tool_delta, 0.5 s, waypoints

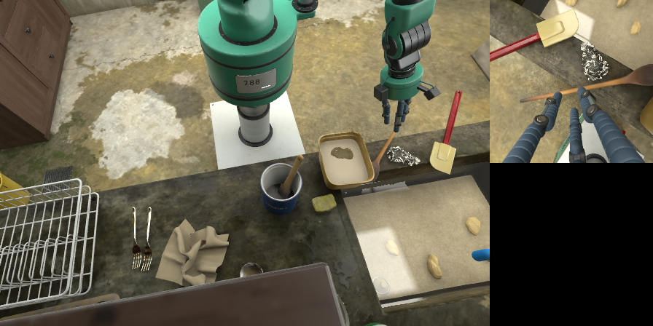R 425 749 502, 27 95 -18, -13 -15 -98, 36. Camera 1615, -7 89 45, 100 8 0

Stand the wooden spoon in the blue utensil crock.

R502498553500501500500
